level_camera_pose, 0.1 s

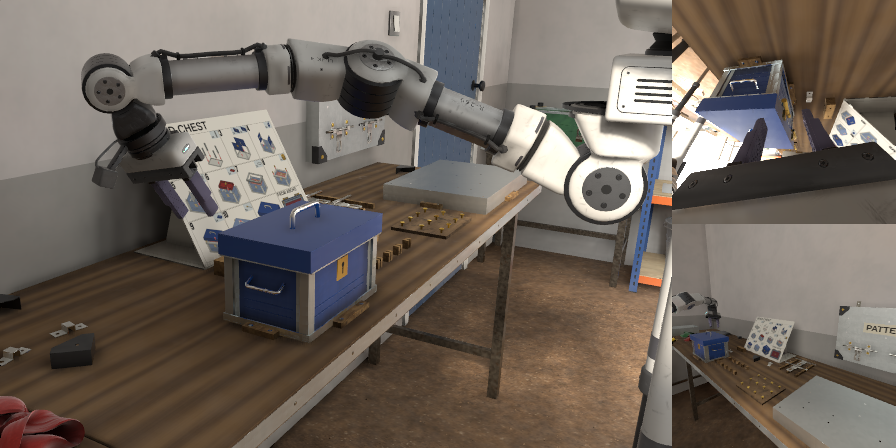R -209 255 937, 40 85 36, -86 21 47, 50. Base. Camera 445, 1 28 96, 100 -2 0
R448564484540585536414521547050 B500500500

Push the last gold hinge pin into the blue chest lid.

R452556484540584536414521547050
